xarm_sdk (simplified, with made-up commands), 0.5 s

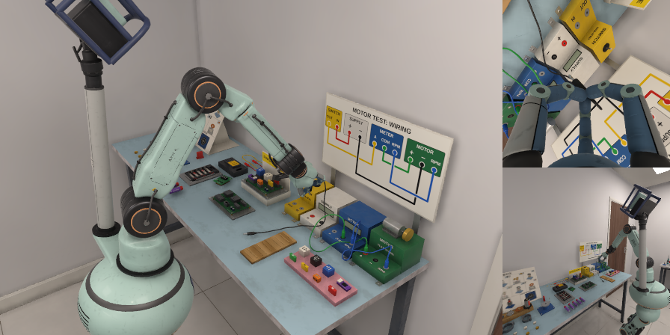R 574 -37 222, 65 28 -71, 68 20 70, 2, tips 0 -8 129, 9 3 132, -9 3 132. Base. Camera -311 -998 998, 48 73 -48, 83 -56 -2
arm.set_servo_cartesian([574.4, -36.9, 221.6, 135.2, -3.6, 109.9])
arm.set_gripper_position(11)
arm.move_thumb(0.0, -7.9, 128.9)
arm.move_index(8.8, 2.9, 132.2)
arm.move_middle(-9.2, 3.2, 132.1)
base.move(0.0, 0.0, 0.0)

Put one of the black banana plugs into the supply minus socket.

arm.set_servo_cartesian([604.9, -43.9, 134.9, 133.6, -0.1, 108.5])
arm.set_gripper_position(0)
arm.move_thumb(0.0, -6.6, 128.7)
arm.move_index(0.0, -0.3, 126.0)
arm.move_middle(-0.5, 0.9, 125.9)
base.move(-0.1, 0.2, 0.0)
